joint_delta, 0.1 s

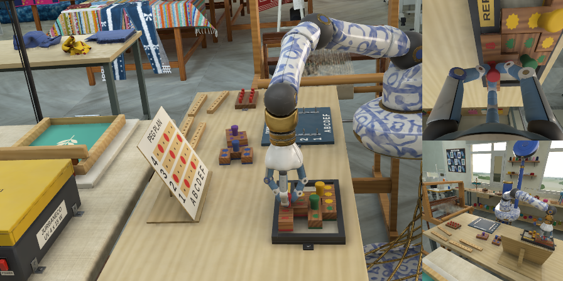R joints -11 67 58 66 -54 71 -68, 530 372 66, 1 4 -100, -67 74 2, 12, tips 0 -13 144, 13 7 144, -12 6 144. Torso joints 537. Base. Camera 771 1461 727, -7 -91 -40, -99 12 -10

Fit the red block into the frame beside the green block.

R490507494486499509497498t500520489i473484479m526485481 B500500500
